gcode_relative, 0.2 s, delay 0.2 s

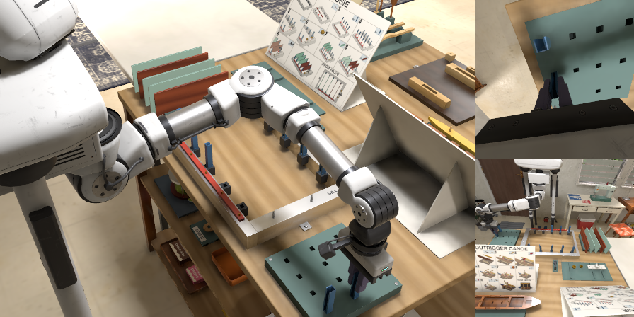R 636 -361 75, 0 0 -100, 0 100 0, 13. Base. Camera 87 -824 992, 38 66 -65, 86 -50 0

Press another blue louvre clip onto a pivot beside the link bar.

G91 G1 X-0.4 Y3.5 Z33.4 A0.0 B0.0 C1.5 S0.0
